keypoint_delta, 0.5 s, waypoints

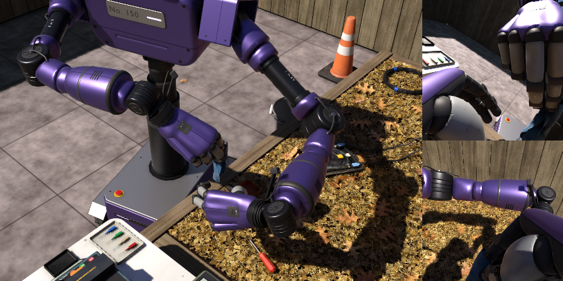R 9 1173 1374, 33 87 38, 75 1 -66, 0, tips 26 71 219, 42 91 220, 11 92 221, -18 75 98, -39 74 89. L 25 1274 1287, -8 51 86, 99 -1 10, 53, tips 27 -42 218, 42 -121 219, 11 -121 219, -17 -70 116, -37 -68 104. Camera 2066, 0 63 77, 100 0 0

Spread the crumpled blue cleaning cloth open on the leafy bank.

R504500502496501501497500502t502521493i497489496m499489495r500500500l501500500 L492499501502501500502499502t500500500i500500500r500500499l500500500
